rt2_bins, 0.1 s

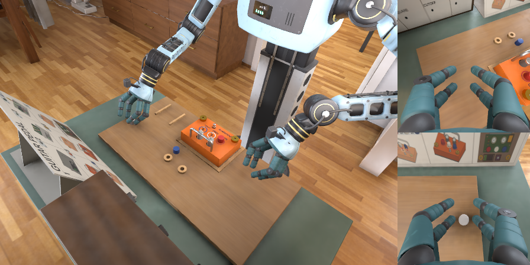R 529 -254 55, 67 0 -74, 0 -100 0, 33, tips 18 -24 131, 19 24 131, -19 24 132, -19 -24 131. L 449 216 120, 58 -27 -77, -42 -91 0, 24, tips 19 20 131, 19 -21 131, -19 -20 131, -19 20 131. Base. Camera 875 367 665, -54 -46 -71, -68 73 5

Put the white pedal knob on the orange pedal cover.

0 128 128 128 128 128 128 180 128 128 128 128 128 128 128 128 128 128 128 128 128 128 128 128 128 128 200 128 128 128 128 128 128 128 128 128 128 128 128 128 128 128
